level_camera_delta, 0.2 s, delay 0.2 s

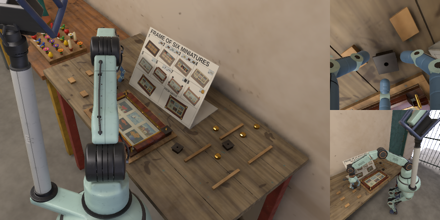R -241 1042 1290, -1 100 0, 90 1 -44, 55, tips 0 -35 147, 31 18 146, -31 18 147. Base. Camera 1075, 1 69 72, 100 -1 0

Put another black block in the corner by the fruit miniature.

R500503501500500500501t500500500i500500500m500500500 B500500500
